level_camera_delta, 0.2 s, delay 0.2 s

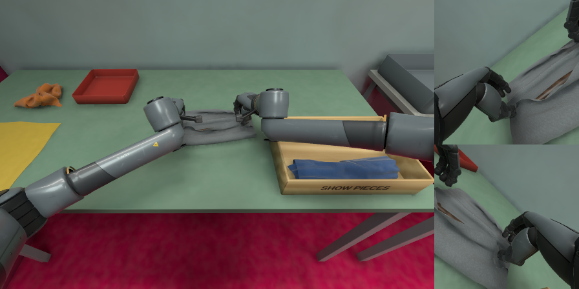R 89 486 562, -7 97 23, -28 -24 93, 30, tips 16 23 124, 26 70 125, 6 70 125, -15 70 121. L -131 487 537, -1 97 24, 8 24 -97, 31, tips 17 -23 123, 26 -70 125, 6 -70 125, -15 -70 121. Base. Head 0 49. Camera 535, 0 75 66, 100 0 0

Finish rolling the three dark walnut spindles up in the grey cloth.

R502500511504502501499t500500500i500500501m500500500r500500500 L496500508504498500501t500500500i500500500m500501500r500500500 B500500500 E500500
